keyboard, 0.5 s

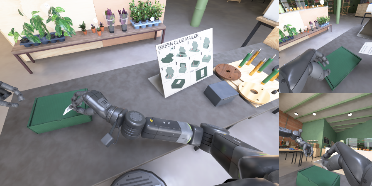R -228 378 249, -90 43 11, -30 -77 57, 0, tips 15 41 124, 23 49 125, 6 57 125, -10 43 56, -22 42 51. L -479 409 291, 50 86 -1, -3 0 -100, 14, tips 15 -32 124, 24 -61 125, 6 -61 125, -10 -40 66, -22 -39 60. Base. Head -10 48. Camera 596, 1 77 64, 100 -1 0

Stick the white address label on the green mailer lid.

R> r1 s1 L> r1 s1 B -19 62 3.3
